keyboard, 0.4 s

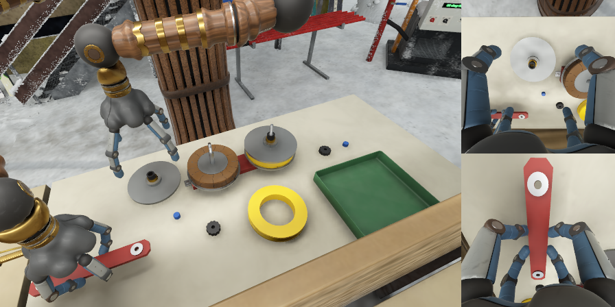R -365 562 179, 0 100 0, 42 0 91, 52, tips 0 -37 177, 34 3 176, 3 34 176, -34 -3 176. L -278 453 472, 0 100 -1, 41 1 91, 190, tips 0 105 179, 105 0 179, 0 -105 179, -105 0 179. Base. Camera 627, -4 73 69, 100 6 0

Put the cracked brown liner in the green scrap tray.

R> x15 L> d86 r10 w10 x1
